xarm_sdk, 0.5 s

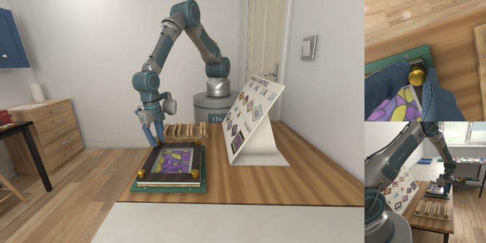R 541 -284 49, -10 7 -99, -82 55 12, 24. Base. Camera 1190 -93 352, -94 -13 -32, -11 99 -8
arm.set_servo_cartesian([540.8, -284.0, 49.2, 173.0, -0.1, -123.9])
arm.set_gripper_position(226)
base.move(0.0, 0.0, 0.0)

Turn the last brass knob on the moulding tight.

arm.set_servo_cartesian([553.0, -279.8, 50.6, 172.7, 0.4, -187.4])
arm.set_gripper_position(0)
base.move(0.2, 0.0, 0.0)
